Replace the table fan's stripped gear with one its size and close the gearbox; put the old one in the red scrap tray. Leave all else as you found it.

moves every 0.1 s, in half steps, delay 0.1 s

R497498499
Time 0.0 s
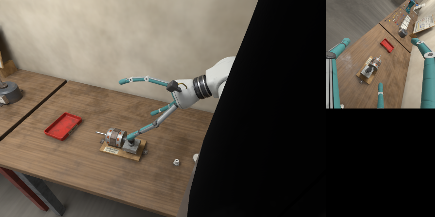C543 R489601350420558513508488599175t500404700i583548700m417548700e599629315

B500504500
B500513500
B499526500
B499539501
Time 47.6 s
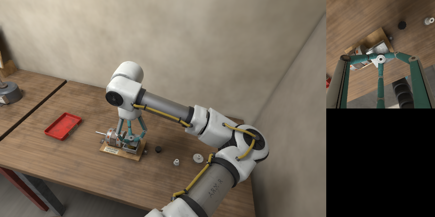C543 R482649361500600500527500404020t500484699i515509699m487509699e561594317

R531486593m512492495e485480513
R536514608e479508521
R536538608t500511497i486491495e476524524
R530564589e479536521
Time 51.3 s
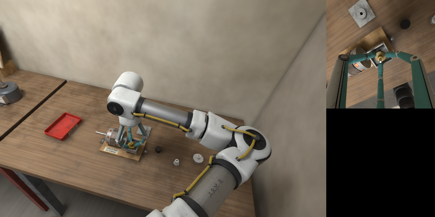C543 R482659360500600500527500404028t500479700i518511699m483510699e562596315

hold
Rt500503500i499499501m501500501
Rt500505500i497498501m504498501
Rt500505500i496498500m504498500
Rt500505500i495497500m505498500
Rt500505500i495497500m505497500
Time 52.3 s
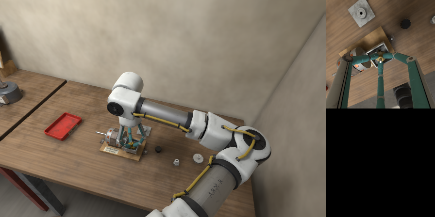C543 R482659360500600500527500404013t500487700i512507700m490506700e562596315

Rt500510496i486492494m514492494
R497496499t500512496i486492494m514491493
R497486499
R497472499t500511496
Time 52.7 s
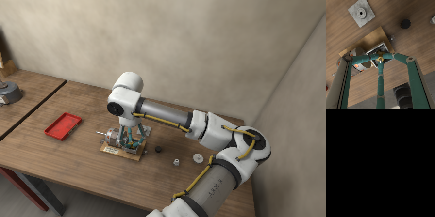C543 R482659360500600500527500404010t500488699i510506699m491506700e562596315

R497454499
R496442499
R486436502502500499500
R471438507504500499500
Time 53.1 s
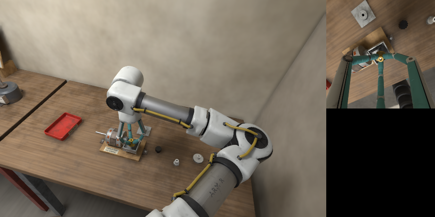C543 R482653360500600500527500404010t500488699i510506699m491506699e561593316

R441452518508500500500
R410468526513500502500e447478546
R389484533521500506500i487491494m512490494
R380492533526500509500
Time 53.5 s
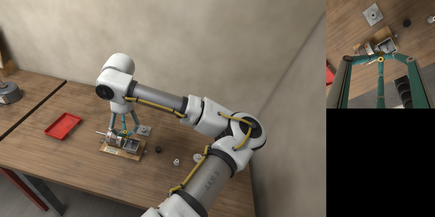C543 R474644363499600505527505404010t500488699i510507699m491506699e555588321

R382496533531500513500
R388500531536500516500
R400502527539500519500
R405504524539498519500
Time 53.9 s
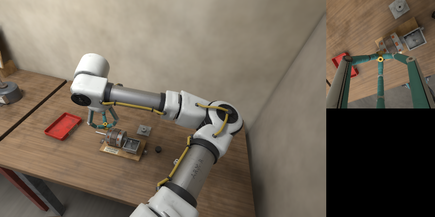C543 R453643371493597522526523406010t500488699i510506699m491505699e544588330

R401504527532498521500
R394508531521498521500
R386510538510498518500
R380516540502498512500
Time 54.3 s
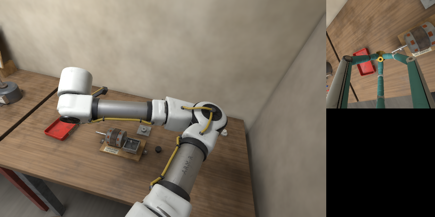C543 R435643377482590540523544413010t500488699i510506699m491505699e537594334

R379522542499496509500
R382530539
R396540535497498503500
R411548530
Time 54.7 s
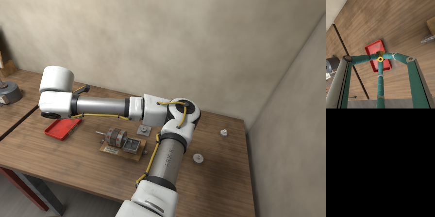C543 R414647385476589540521545413010t500488699i510506699m491505699e520597341

R435552520i488491495m512490495
R458554513500500500500
R479544507
R490532501500500500500
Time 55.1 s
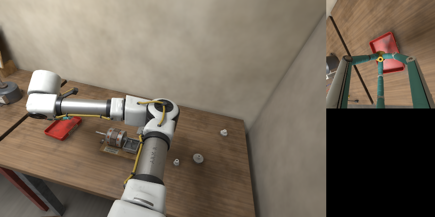C543 R401657389476589538521544413010t500488699i510506699m491505699e508602344

R496518499
hold
R499500498
hold
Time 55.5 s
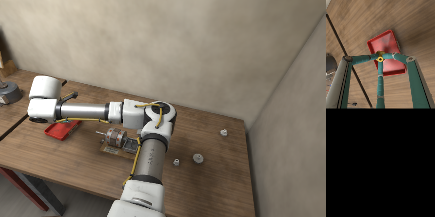C543 R400661390475589538521543413010t500488699i510506699m491505699e507604344

hold
Rm512489494
hold
R497504499
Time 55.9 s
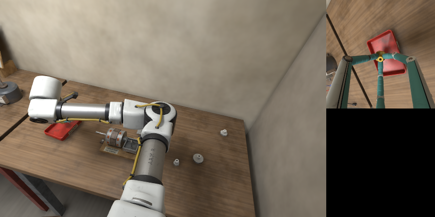C543 R400661390475589538521544413010t500488699i510506699m491505699e507604344

R497514499
R497526499
R497532499
R497532499
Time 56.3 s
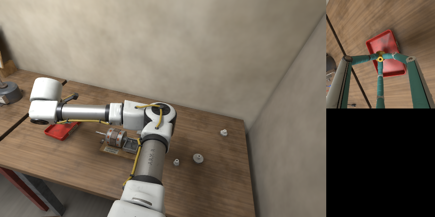C543 R400663390475589538521544413010t500488699i510506699m491505699e507606344

R497524499
R497516499i489490495
R499508498
R499504498
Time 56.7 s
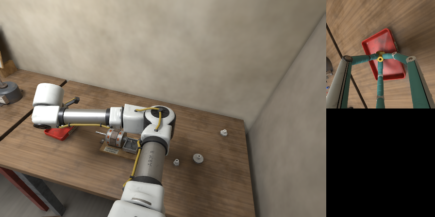C543 R400668390475589538521544413010t500488699i510506699m491505699e507609343

hold
hold
hold
Rt500506498i494496497m506495497
Rt500501500i500500501m500500501
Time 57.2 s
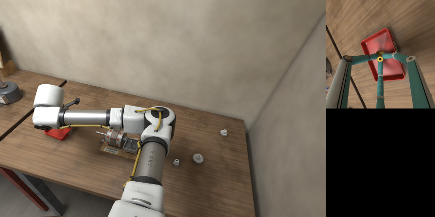C543 R400669390475589538521544413010t500487699i511505699m491504699e507609343

Rt500499500i501500500m499500500
R497494499t500498500i501501500m499501500
R497486499i502501499m498501499
R500470500t500498500i502501500m497501500
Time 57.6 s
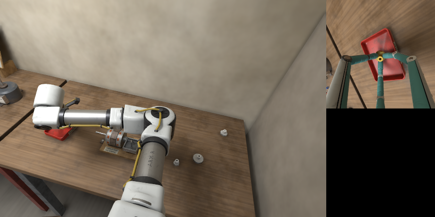C543 R400669390475589538521544413014t500485699i512506699m489506700e507609343

R508450500501502502500t500492500i507504500m491505500
R523436499501504502500t500493500i506504500
R556438499501506504500
R592448499501510502500
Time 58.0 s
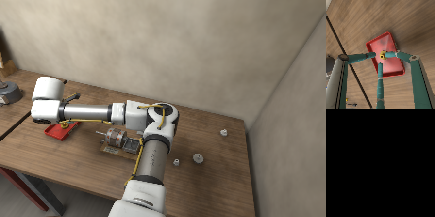C543 R402660390475589539520544412030t500478699i518510699m481510700e509605344

R618462501503512501500m500501500
R628474502502514499500
R628484502503514497500
R628488502505514494500
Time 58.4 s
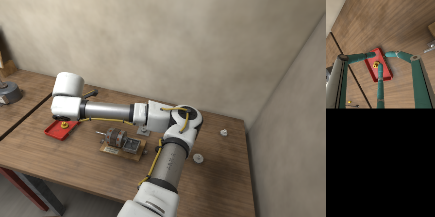C543 R423654390477588542513546412032t500478699i519511699m481511700e526602339

R628492500506514492500e593486454
R628494500505516490500
R628496502503516489500
R626496502501516491500
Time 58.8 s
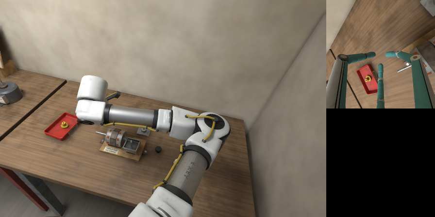C543 R447653391485587547507548413032t500478699i519511699m481511700e543600331

R626496502500514492500
R628498502500514492500
R628498502500514492500
R628498502500516492500
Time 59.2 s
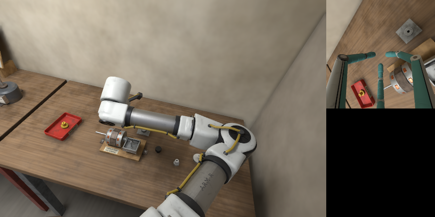C543 R471653392493588548501548412032t500478699i519511699m481511700e557599320

R629498504500516492500
R629498504500514492500
R629498504500514492500
R628498502500514492500e547492431
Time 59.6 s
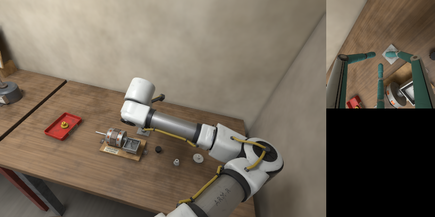C543 R495653392501588548496548412032t500478699i519511699m481511700e568599308

R626498502500516492500e544492432
R626496502502516493500e539494431
R627496504502514493500e537498432
R629498504500514494500
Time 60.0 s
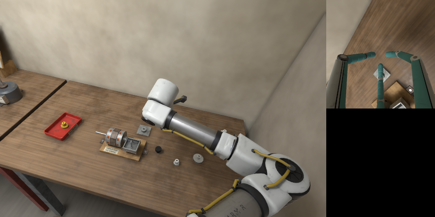C543 R518652393509587548489548413032t500478699i519511699m481511700e576598296

R631498503500514492500
R629498504498514494500
R629496504491514497500
R630498508482516502500
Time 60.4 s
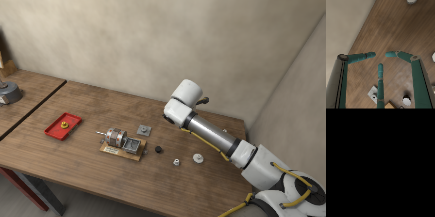C543 R542653393516588546484548414032t500478699i519511699m481511700e581597285

R631498509473514506500
R631502511468514510500e491480519
R633506509464514513500
R631510509465514515500
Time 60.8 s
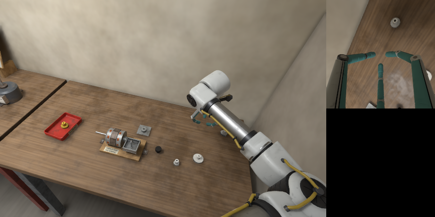C543 R566654394515595529474532409032t500478699i519511699m481511700e581595284

R620516509467512516500
R610522510472510517500
R588528508476510516500
R566532504481508512500
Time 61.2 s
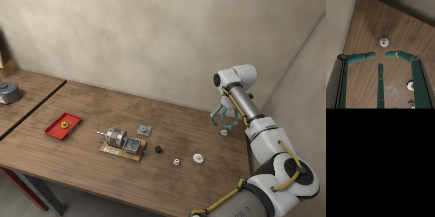C543 R587658395505599509466510407032t500478699i519511699m481511700e577593294

R538532501485506507500
R518526498492504502500
R503514497
hold
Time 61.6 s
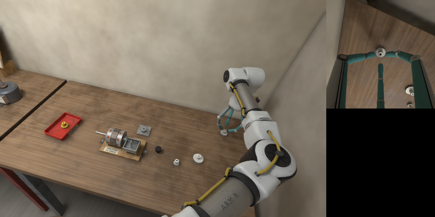C543 R594664395500600500462500407032t500478699i519511699m481511700e571595304

R497498497
hold
hold
R500506500
R502516499
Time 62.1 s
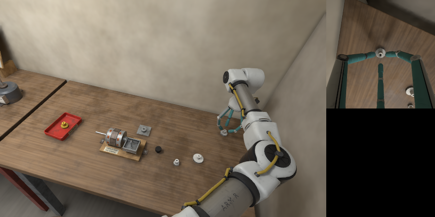C543 R594664395500600500462500408032t500478699i519511699m481511700e571595304

R502526499
R499530498
R499524498500500500500e493508511
R497516499
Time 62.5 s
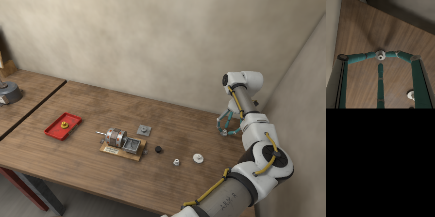C543 R595669395500600500462500408032t500478699i519511699m481511700e571597305

R497506499
hold
hold
hold
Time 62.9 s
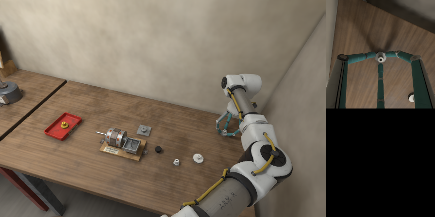C543 R595671395500600500462500408032t500478699i519511699m481511700e570597305

hold
hold
R497496497
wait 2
Rt500505500i496498500m505497500
Rt500511500i491495500m509495500
Rt500504499i495497499m505497499
Rt500501500i499500500m501499500
Rt500502500i498499500m502499500
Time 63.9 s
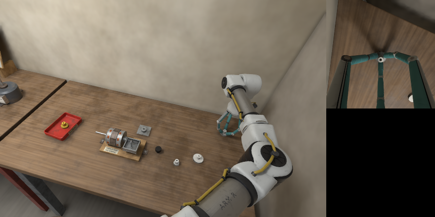C543 R595671395500600500462500408016t500486699i513507699m487507699e570597305

Rt500505499i496498499m505497499
Rt500501500i499500500m501499500
Rt500501500i499500500m501499500
Rt500504499i495497498m506497498
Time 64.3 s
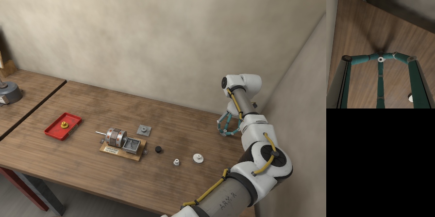C543 R595671395500600500462500408014t500486699i512507699m488507699e570597305

Rt500509497i489494496m511494496
Rt500510496i487492495m513492494
Rm512493495
R497488497
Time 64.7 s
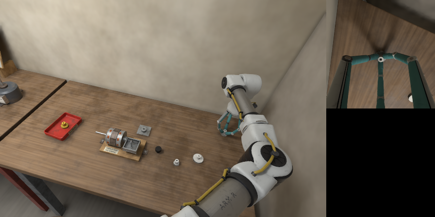C543 R595671395500600500462500408011t500489698i511506698m490506699e570597305

R497478497502498499500t500508498
R492460494507496496500
R480442490513492489500
R456428480521488485500
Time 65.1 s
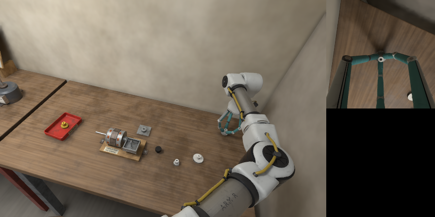C543 R595668395501600501463501407010t500489698i511506698m490505698e571596303

R428424470526484482500
R403430463529482478500
R386442456531482478500e539494410
R377456455531480480500e531498419
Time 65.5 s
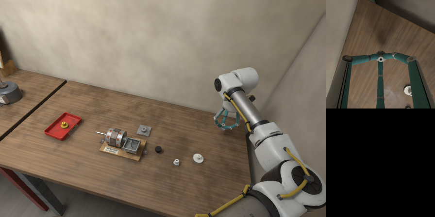C543 R585656392511598516472519406010t500489698i511506698m490505698e580594288

R372466452530480482500e524502430
R372474452527480485500
R371480455524480488500
R373484456515480493500i487493495m512495496
